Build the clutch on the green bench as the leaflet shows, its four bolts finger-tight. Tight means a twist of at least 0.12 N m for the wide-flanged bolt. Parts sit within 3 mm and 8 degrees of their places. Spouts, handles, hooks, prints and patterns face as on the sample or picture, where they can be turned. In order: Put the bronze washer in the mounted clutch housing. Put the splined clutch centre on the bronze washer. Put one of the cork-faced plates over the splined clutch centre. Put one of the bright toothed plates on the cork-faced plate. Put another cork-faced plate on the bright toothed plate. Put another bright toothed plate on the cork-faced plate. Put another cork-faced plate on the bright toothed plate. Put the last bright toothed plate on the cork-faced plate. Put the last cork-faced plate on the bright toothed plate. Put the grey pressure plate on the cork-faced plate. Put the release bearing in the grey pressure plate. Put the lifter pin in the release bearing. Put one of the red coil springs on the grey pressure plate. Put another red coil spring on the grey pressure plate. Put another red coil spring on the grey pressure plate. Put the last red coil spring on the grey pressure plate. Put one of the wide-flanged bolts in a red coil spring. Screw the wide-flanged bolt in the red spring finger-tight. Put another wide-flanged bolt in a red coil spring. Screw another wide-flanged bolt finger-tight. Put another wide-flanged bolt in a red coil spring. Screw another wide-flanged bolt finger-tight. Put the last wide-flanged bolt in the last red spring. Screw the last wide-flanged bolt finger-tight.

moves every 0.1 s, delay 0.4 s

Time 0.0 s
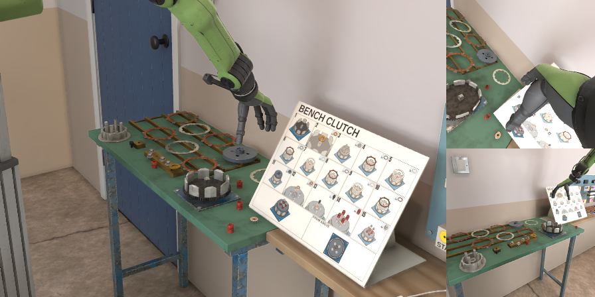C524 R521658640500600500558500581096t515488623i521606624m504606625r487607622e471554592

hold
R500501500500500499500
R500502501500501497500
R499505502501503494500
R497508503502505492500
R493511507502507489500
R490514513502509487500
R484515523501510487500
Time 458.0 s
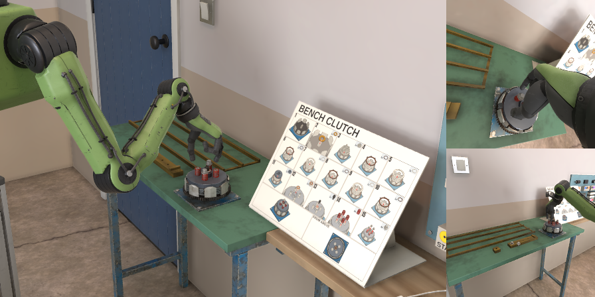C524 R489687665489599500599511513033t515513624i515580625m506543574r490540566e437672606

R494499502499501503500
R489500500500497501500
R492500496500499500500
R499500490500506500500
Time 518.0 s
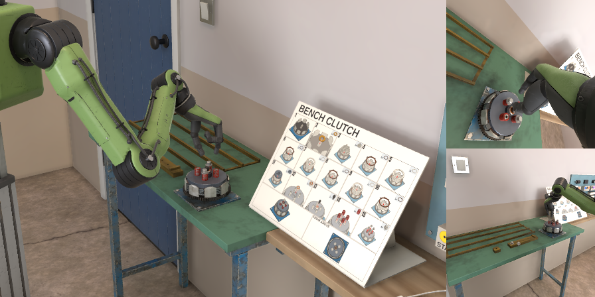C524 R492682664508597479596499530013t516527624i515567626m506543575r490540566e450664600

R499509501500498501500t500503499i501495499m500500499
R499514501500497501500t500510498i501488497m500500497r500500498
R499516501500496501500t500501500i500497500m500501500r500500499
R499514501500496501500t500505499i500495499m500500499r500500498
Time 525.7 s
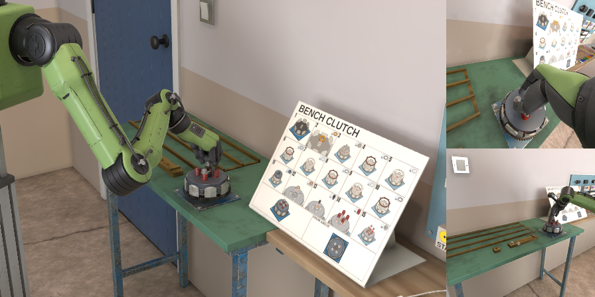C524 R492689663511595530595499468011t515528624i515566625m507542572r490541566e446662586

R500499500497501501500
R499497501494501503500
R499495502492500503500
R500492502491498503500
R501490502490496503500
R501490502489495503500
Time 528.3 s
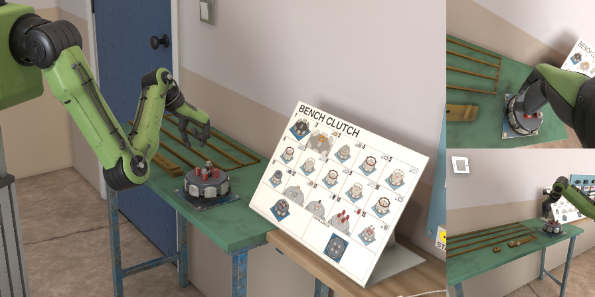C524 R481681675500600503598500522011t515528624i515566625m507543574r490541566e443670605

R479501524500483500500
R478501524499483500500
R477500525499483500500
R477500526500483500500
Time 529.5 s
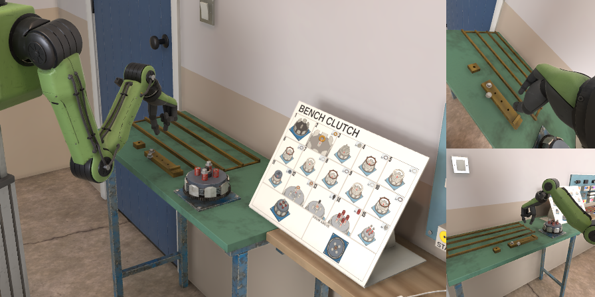C524 R454681705499600500555500584011t515528624i515566625m507543574r490541566e417678633

R493532507
R497524502
R499515500
hold
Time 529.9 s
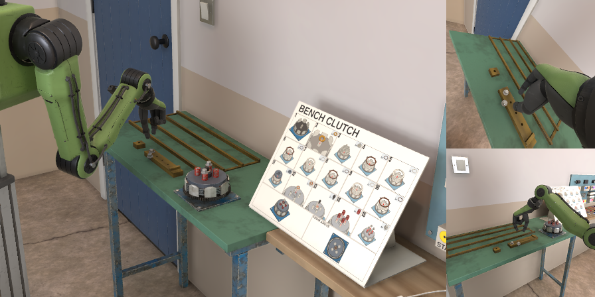C524 R445690715499600499536501593011t515528624i515566625m507543574r490541566e406677639

hold
R500500500
hold
R500501500501500499500
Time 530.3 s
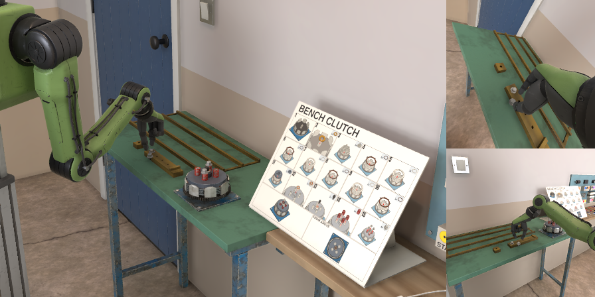C524 R445699716499600499536501593011t515528624i515566625m507543574r490541566e402678636

R501504500503501498500
R501509500505502498500
R501513500506503498500
R500514500506503498500
R500512500505502498500
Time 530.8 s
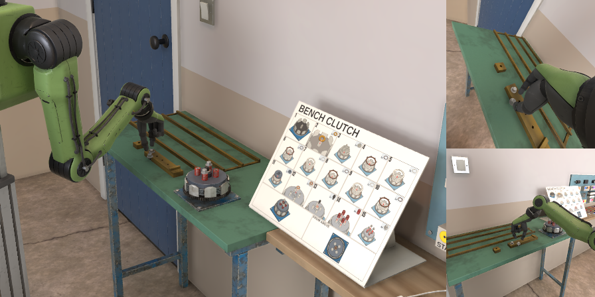C524 R445700716500600500536500593011t515528624i515566625m507543574r490541566e402678636

R500509500
R500505500
hold
hold
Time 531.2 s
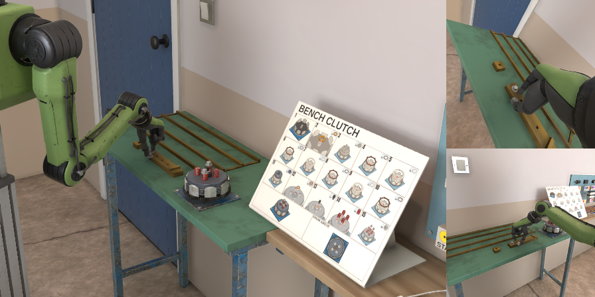C524 R445704716503600508539492592011t515528624i515566625m507543574r490541566e399679630

hold
hold
hold
R500499499
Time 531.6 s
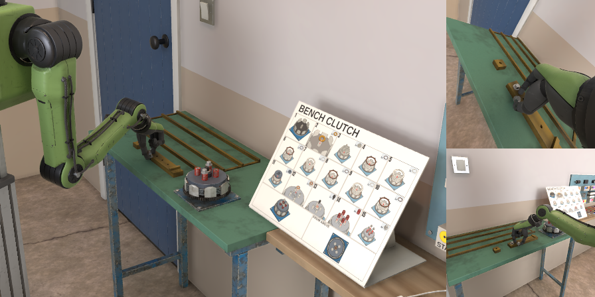C524 R445707716504599510540489591011t515528624i515566625m507543574r490541566e398679629

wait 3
Rt500504500i500495500
hold
Rt500504500i501495500
Rt500504500i501495500
Rt500504500i501495500
Rt500504500i500497500
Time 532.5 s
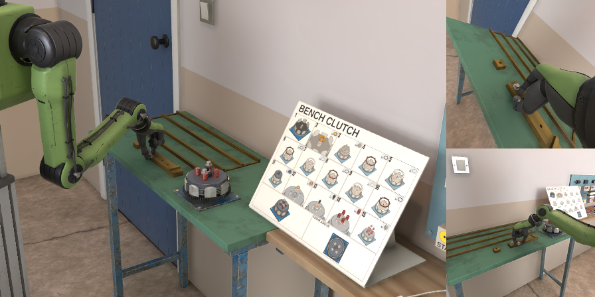C524 R445707716504599510540489591010t515529624i515565625m507543574r490541566e398679629

Rt500502499i500497499
Rt501506498i501493497m500500498r500500498
Rt501510497i502489496m500500497r500500497
Rt501511496m500500497r500500497
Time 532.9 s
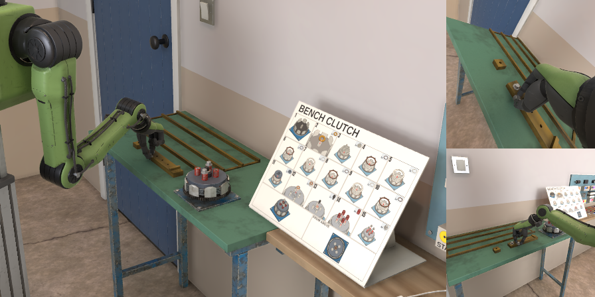C524 R445707716504599510540489591003t515533624i516559626m507543574r490541566e398679629

Rt501512497m500500497r500500497
Ri501490497m500500497r500500497
Rt502510497m500500497r500500497
Rm500500497r500500497
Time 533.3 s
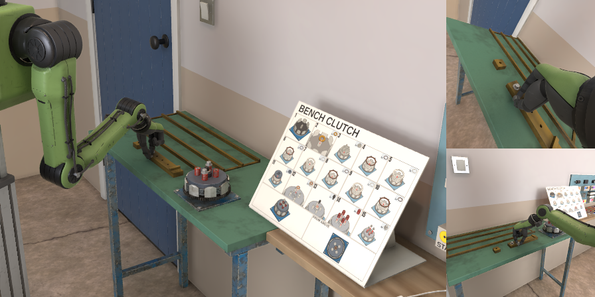C524 R445707716504599510540489591001t515534624i516557625m507544572r490541564e398679629

hold
Rm500500497r500501497
R500497500
R500493500m500500497
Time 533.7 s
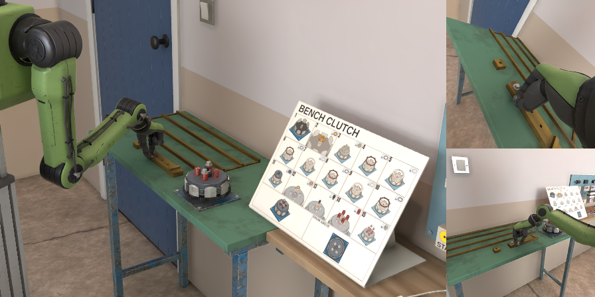C524 R445707716504599510540489591000t514535624i516557625m507544568r490541560e398679629

R500489500m500501498r500501499
R500485500499499501500
R500478500497499502500
R501469500497499502500
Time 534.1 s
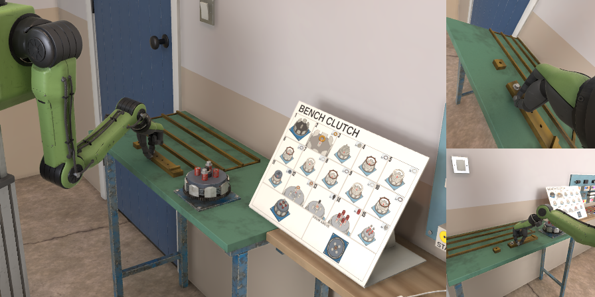C524 R445706716504599510540489591001t514535624i516557625m507544565r490542557e398679629

R504462500496500503500
R508460499496502503500
R515467497496506503500
R518478496497508503500
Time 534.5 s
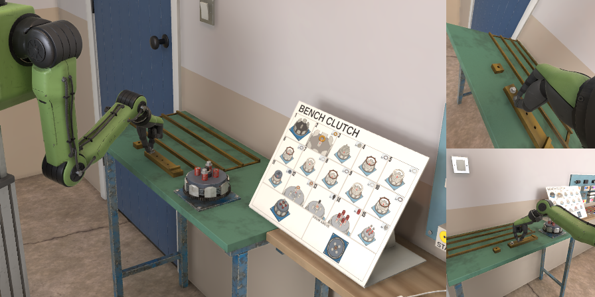C524 R445700716503600508539491592001t514535624i516557625m507545563r490542556e400679632

R516489497498507502500
R512497497499505501500
hold
R502500499500501500500
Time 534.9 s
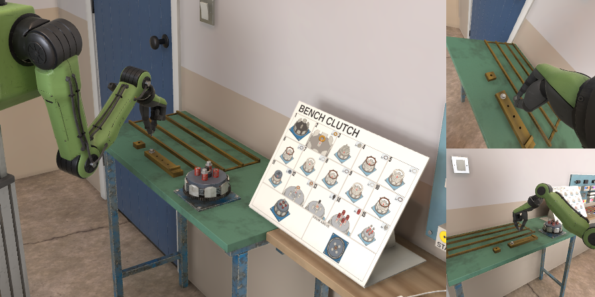C524 R448684715499600503542498591001t515535624i516557625m507545563r490542556e408677640

hold
hold
Rt503511496r500501500 B500500499
B500500491
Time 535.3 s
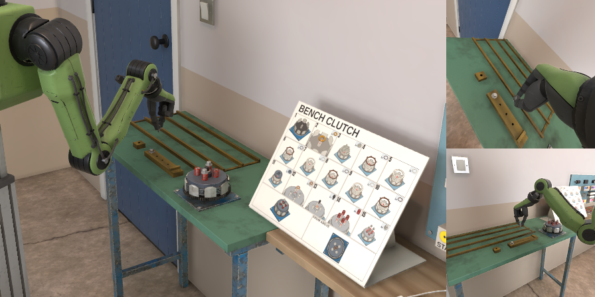C524 R453682714498600501550500587001t515535624i516557625m507545563r490542556e414676641

B500500477
B500500461
R501500499 B500500447
B500500437
B500500430
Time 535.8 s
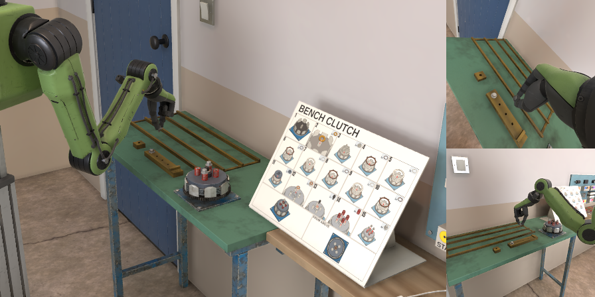C524 R454682713498600501550500586001t515535624i516557626m507545563r490543556e414676641

R500500500500500500500 B500500426
B500500426
B500500430
B500500437
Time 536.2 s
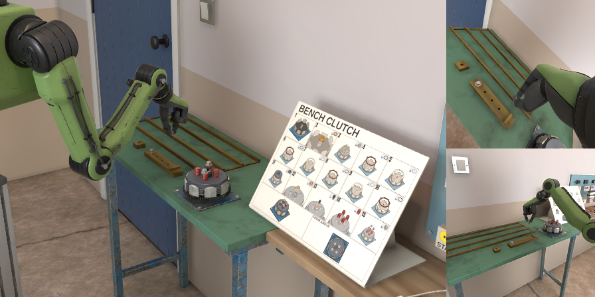C524 R466682699498600501562500578001t515535624i516557626m507545563r490543556e416676632

B500500446
B500500459
B500500474
R499500501 B500500489
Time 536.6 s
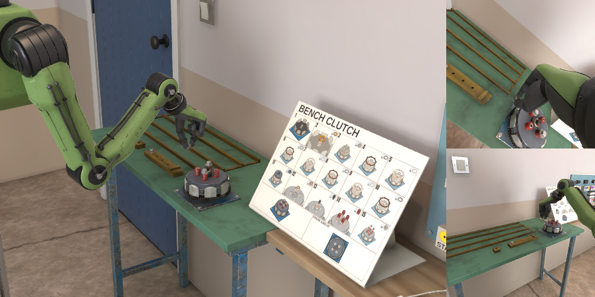C524 R479682674498600502577500563001t515535624i516557626m507545563r490543556e417676620

hold
R500500501
hold
hold
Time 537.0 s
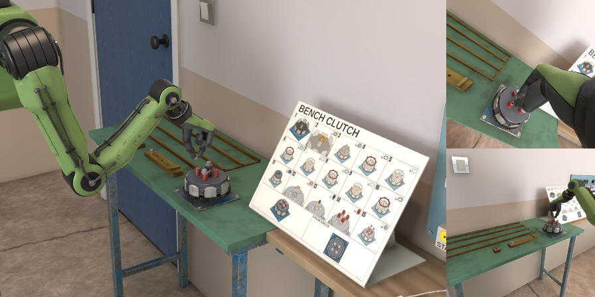C524 R485682658499600502585500553001t515535624i516557626m507545563r490543556e416676613

hold
R500501500
R500503501
R501505501
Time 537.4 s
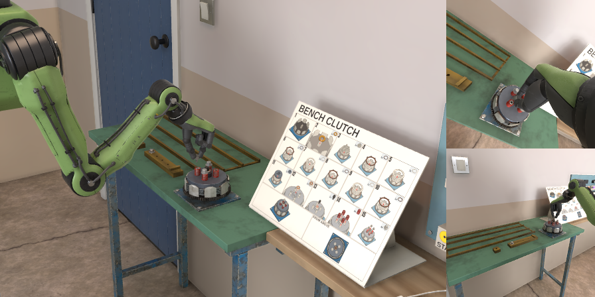C524 R485682658498600502585500553001t515535624i516557626m507545563r490543556e415676613

R501506500500501500500
R501506500t502510497i502489496
R500506500
R500506500
R500506500501501500500
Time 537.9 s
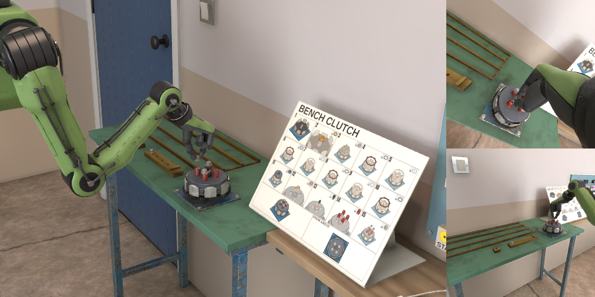C524 R485683658498600502585500553001t515535624i516557626m507545563r490543556e415676612

R500506500
R499506500500500500500
R500505500
R500504500
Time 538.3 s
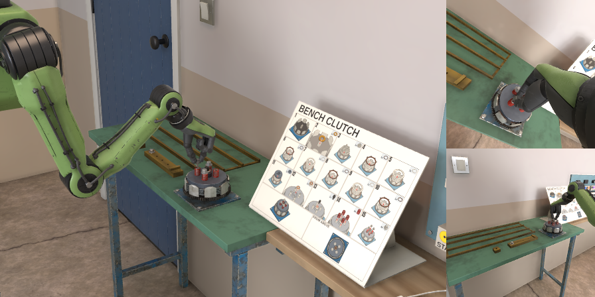C524 R485686658498600502585500552001t515535624i516557625m507545563r490543556e414677611

hold
hold
Rt501510498i501491497
Rt501504499i501496499
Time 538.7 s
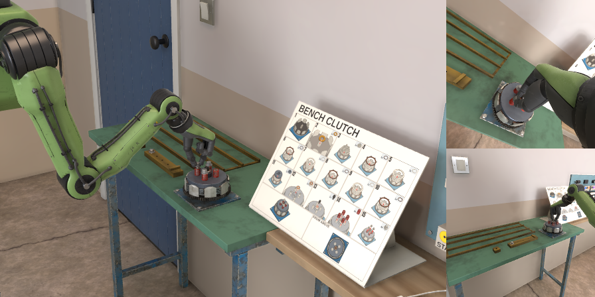C524 R485688658498600503586500552001t515535624i516557625m507545563r490543556e413677611

Rt500500499i500501500
Rt500498500i500502500
Rt500497500i499503500
Rt500496500i499504500
Rt500491500i499511500m500500502r500499503
Rt500492500i499511500m500500504r500499505
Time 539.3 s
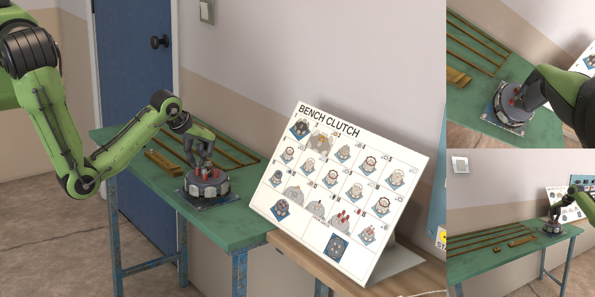C524 R485688658498600503586500552003t515533624i516558626m507545563r490543556e412677610

Ri500508500m500499504r500499505
Rm499499507r500499505
Rt500499500i500502500r500499504
Ri500502500m500500502r500498504
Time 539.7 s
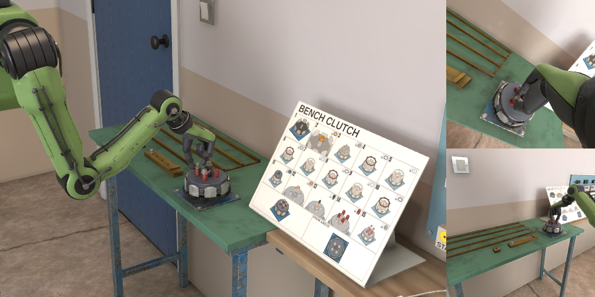C524 R485688658498600503586500552014t515526624i515566625m507545564r490543558e412677610

Ri500503500m500500502
R500499501501500498500m500500502
R500498500502500496500
R501498500503500494500m500500502
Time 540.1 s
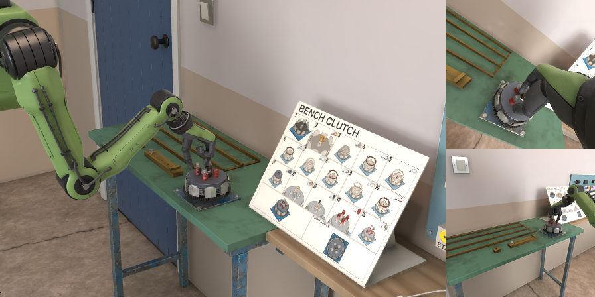C524 R485689658498600503586500552019t515523624i515570625m506544571r490541564e412677610

R501500499502500494500i499502500
R501499499502499494500
R501499499503500494500i499500500
R500499499503500494500i500499500
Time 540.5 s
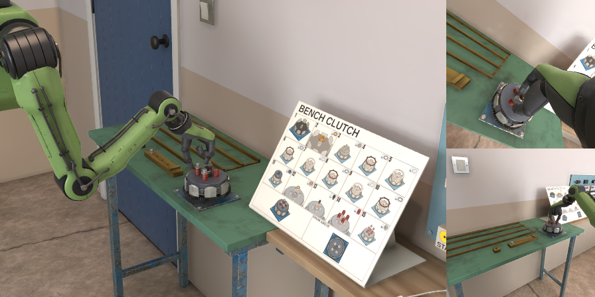C524 R485688658502600505586496551020t515523624i515572625m506543573r490540566e411678610

R500499498503500494500
R501499498502500493500
R502499499503500493500i500499500
R505500501
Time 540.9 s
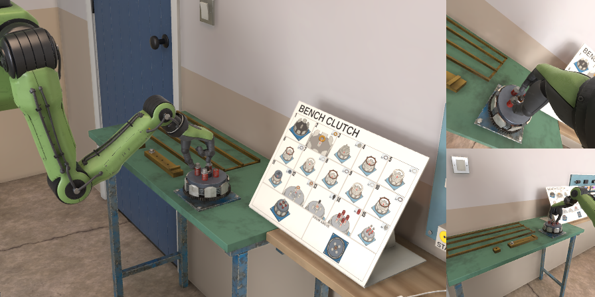C524 R486688658511599509585486551020t515523624i515573625m506543574r490540566e407679607

R509500503
R507500506500499500500
R499500509500497500500
R493500512500496500500
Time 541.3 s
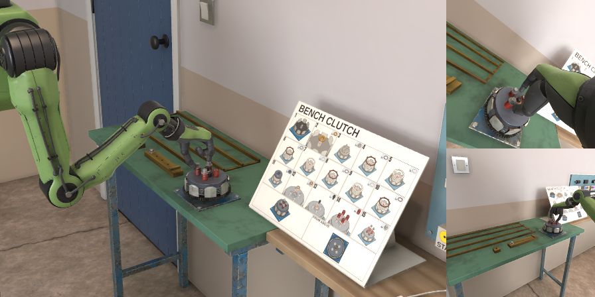C524 R487687657520597513583476551020t515523624i515572625m506543574r490540566e403679604

R491500513500496500500
R491500507t506502500
R491501499t508505500
R497501490500502500500
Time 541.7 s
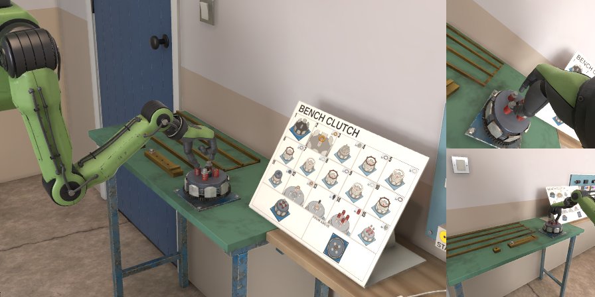C524 R488687660520597513582476553022t511521624i515572625m506543574r490540566e404679606

R505500484500505500500t500501500
R511500488500505500500
R513500498t498499500
R507500506500500500500
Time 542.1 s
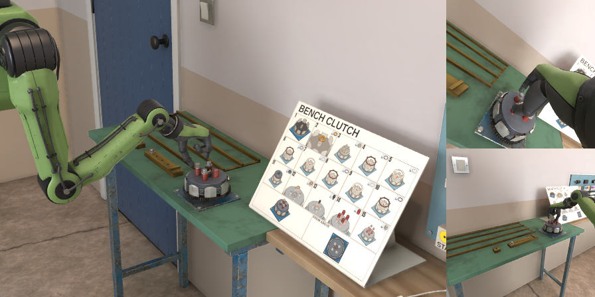C524 R485687661520597513580476555020t516522624i515572625m506543574r490540566e401679608

R498500509500498500500
R493500511500496500500
R492500513500496500500t504502500
R492500508t505504500
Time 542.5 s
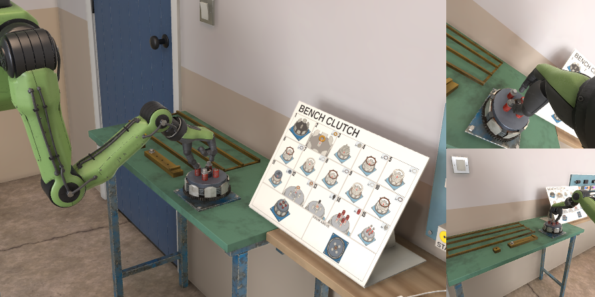C524 R489687658521597512583476551021t515522624i515572625m506543574r490540566e404679604

R492501498t505506500
R497501489500502500500t501503500
R504500484500504500500t499500500
R511500489500504500500
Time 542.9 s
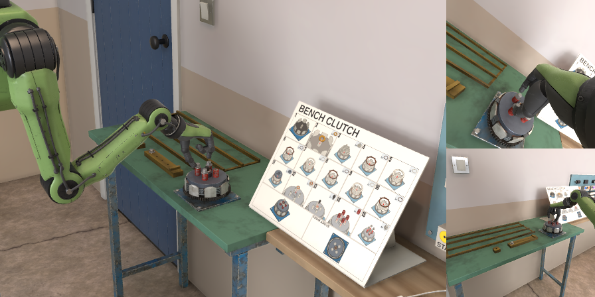C524 R486687662520597513580476555024t514519624i515572625m506543574r490540566e403679608

R513500498500503500500
R508500506500500500500
R498499509500498500500
R492500511500496500500
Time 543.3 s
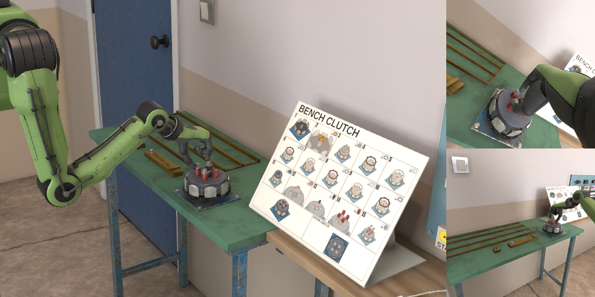C524 R486687658520597513582476552020t516523624i515572625m506543574r490540566e402679605

R492500513500496500500t504502500
R492500508t505504500
R492501498t505506500
R497501489500502500500t502503500
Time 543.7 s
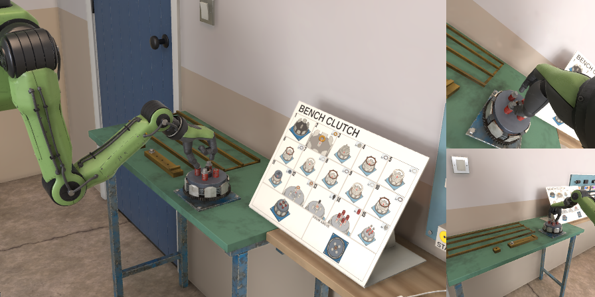C524 R488687660520597513582476552022t511520624i515572625m506543574r490540566e404679606

R505500484500505500500t499500500
R511500489500504500500t499499500
R513500498500502500500
R507500506500500500500
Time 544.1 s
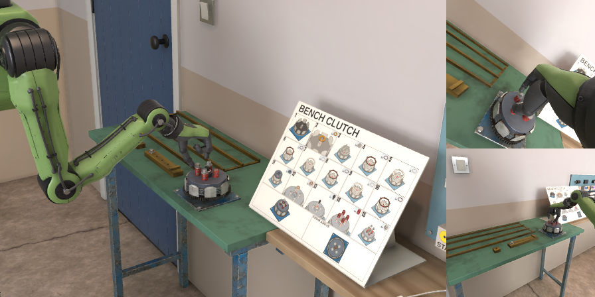C524 R485687661520597513580476555020t516523624i515572625m506543574r490540566e401679608

R498499509500498500500
R493500511500496500500
R492500513500496500500
R492501508t506502500
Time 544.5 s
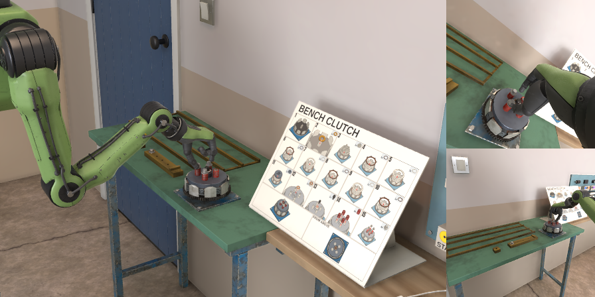C524 R489687658521597512583476551020t515522624i515572625m506543574r490540566e404679604

R491501499t507505500
R496501489500502500500
R505500484500505500500t500501500
R511500489t499500500
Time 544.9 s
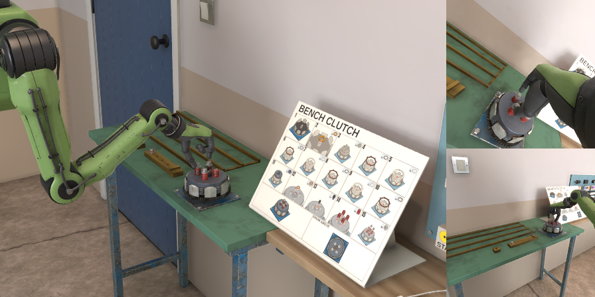C524 R487687662520597513580476555024t512518625i515572625m506543574r490540566e403679608

R513500498500503500500
R507500505500500500500t499499500
R498499509500498499500
R493500512500496500500
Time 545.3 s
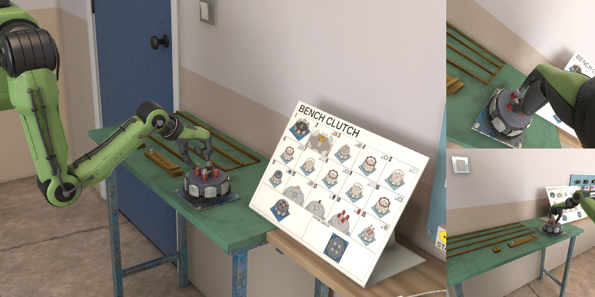C524 R487687658520597513582476552020t516523624i515572625m506543574r490540566e402679605

R493500513500496500500t503502500
R493500507t504504500
R492501498t505506500
R496501489500502500500t502505499
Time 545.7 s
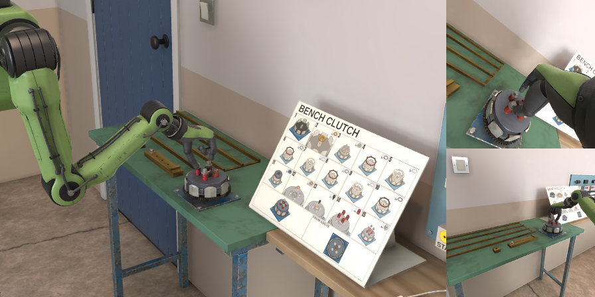C524 R488687660520597513582476553023t512519624i515572625m506543574r490540566e404679606

R504500485500505500500t500501500
R511500489500504500500t499499500
R513500498500503500500
R507500506500500500500
